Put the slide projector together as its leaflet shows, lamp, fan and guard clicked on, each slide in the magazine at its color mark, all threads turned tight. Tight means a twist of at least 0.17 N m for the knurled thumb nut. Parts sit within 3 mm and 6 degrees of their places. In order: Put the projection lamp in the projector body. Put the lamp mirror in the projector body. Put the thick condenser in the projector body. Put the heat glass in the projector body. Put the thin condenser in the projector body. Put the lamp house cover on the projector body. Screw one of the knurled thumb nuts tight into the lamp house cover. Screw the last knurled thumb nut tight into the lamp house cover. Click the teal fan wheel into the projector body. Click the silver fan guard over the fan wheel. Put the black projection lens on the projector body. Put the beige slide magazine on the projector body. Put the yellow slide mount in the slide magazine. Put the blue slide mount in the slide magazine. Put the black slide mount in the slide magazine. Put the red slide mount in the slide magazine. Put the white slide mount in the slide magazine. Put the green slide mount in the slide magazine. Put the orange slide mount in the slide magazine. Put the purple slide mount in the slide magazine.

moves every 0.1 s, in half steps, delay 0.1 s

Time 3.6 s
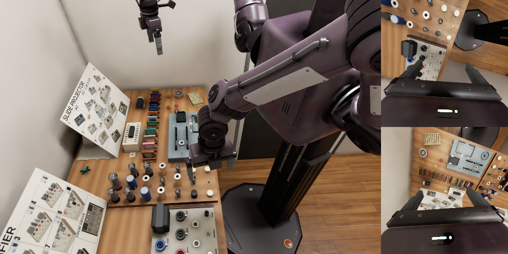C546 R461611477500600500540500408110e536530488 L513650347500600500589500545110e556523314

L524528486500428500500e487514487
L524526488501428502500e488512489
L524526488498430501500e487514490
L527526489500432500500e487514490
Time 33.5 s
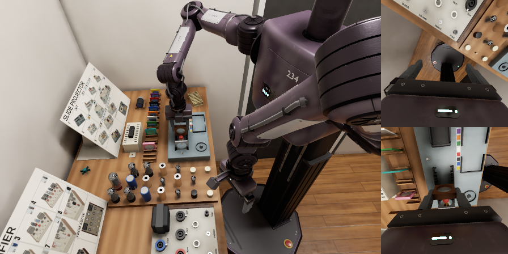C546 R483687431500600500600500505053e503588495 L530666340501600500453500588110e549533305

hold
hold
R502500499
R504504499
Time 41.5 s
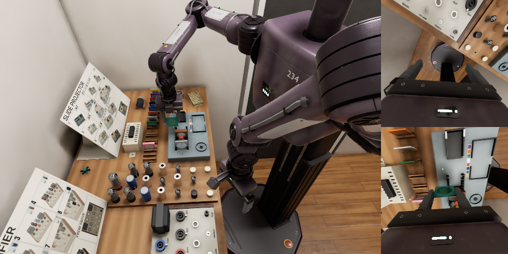C546 R479681438499600500600501505053e509587500 L530666340501600500453500588110e549533305

R527530496
R509528498
R502516499
R504504499
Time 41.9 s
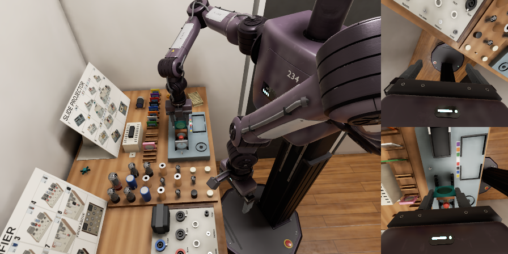C546 R482687437500600500600500505053e509588499 L529666340501600500453500588110e549533305

hold
hold
hold
hold
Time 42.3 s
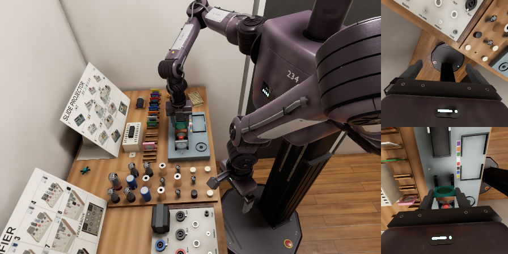C546 R482687437499600500600501505053e509588499 L530666340501600500453500588110e549533305

hold
hold
R502502499
R502506499
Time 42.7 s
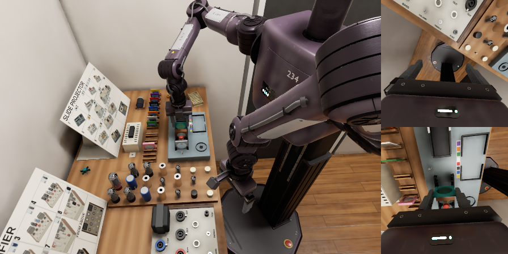C546 R482687437499600500600501505053e509588499 L530666340501600500453500588110e549533305

R502508499
R502508499
R502510499
R502510499
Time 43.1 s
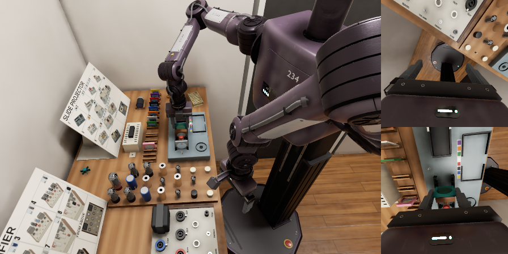C546 R482690437500600500600500505053e508589499 L530666340501600500453500588110e549533305

R502508499
R502508499
R502508499
R502510499
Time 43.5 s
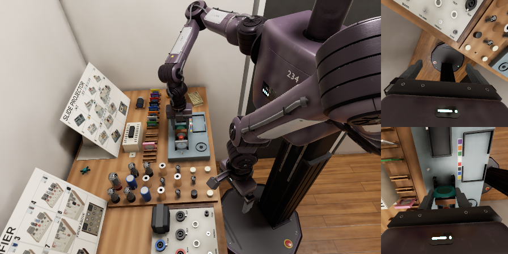C546 R482692437500600500600500505053e507589498 L530666340501600500453500588110e549533305

R502510499e489496493
R502508499e492498493
R502504499e495500497
R503502500
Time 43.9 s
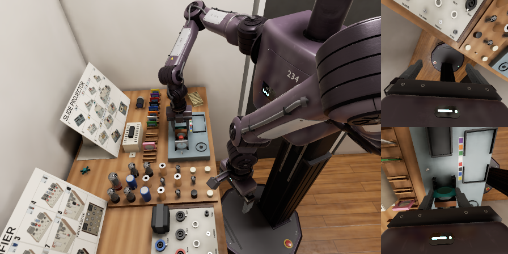C546 R482694437500600500600500505053e506589497 L530666340501600500453500588110e549533305

R502498499
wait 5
R503498500500500500510
hold
hold
hold
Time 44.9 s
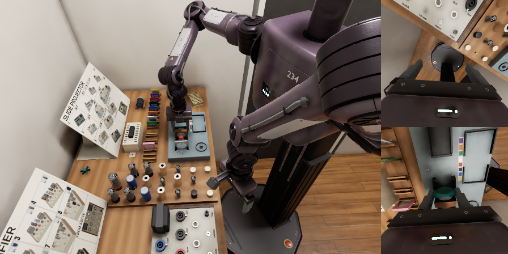C546 R482694437500600500600500505062e506589498 L529666340501600500453500588110e549533305

hold
hold
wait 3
R502486499
R502470499
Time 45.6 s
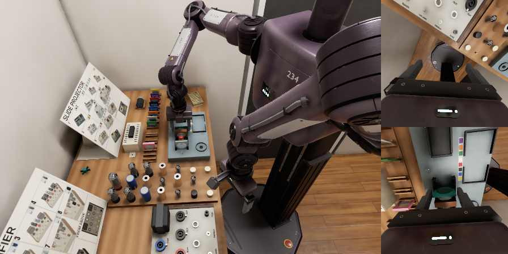C546 R482694437500600500600500505063e506589498 L530666340501600500453500588110e549533305

R499452498
R489444493
R466456481
R439476469500500500503
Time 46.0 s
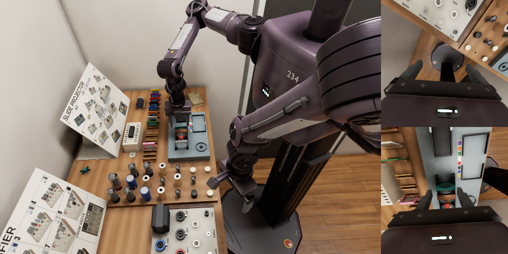C546 R478683435500600500600500505063e506587498 L530666340500600500453500588110e549533305

R420496462
R413508460
R415516458
R419522460501502502500
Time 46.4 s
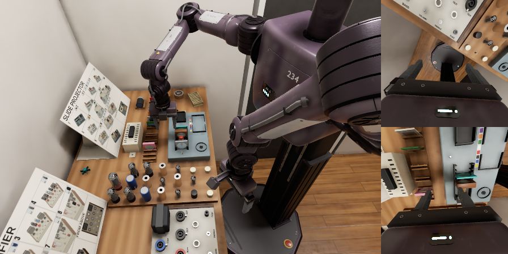C546 R462684428500600500600500505066e494589486 L529667340501600500453500588110e549533305

R427530464e450508432
R439538469
R462536482
R488530494
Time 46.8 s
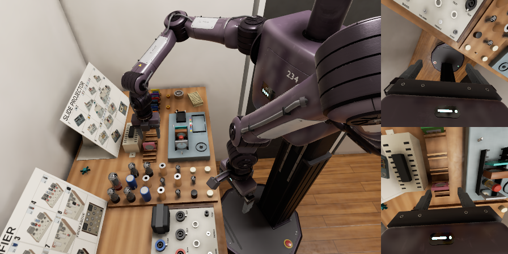C546 R446691420500600500600500504066e486592474 L530666340501600500453500588110e549533305

R499514498
hold
hold
R503498500
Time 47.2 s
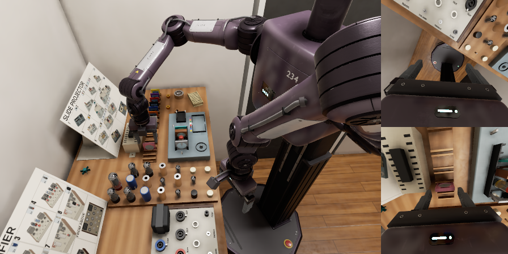C546 R445694420500600500600500504066e485592473 L530666340501600500453500588110e549532305

R503500500
R503508500
R503516500
R503522500
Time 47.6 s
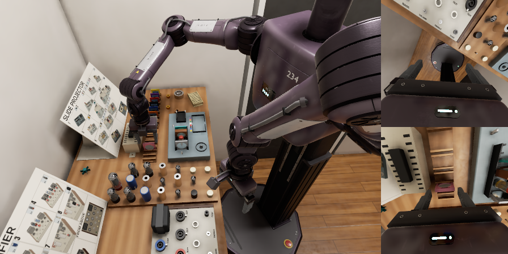C546 R445697420500600500600500504066e485593473 L530666340501600500453500588110e549533305

R504526499
R504524499
R502518499
R503510500
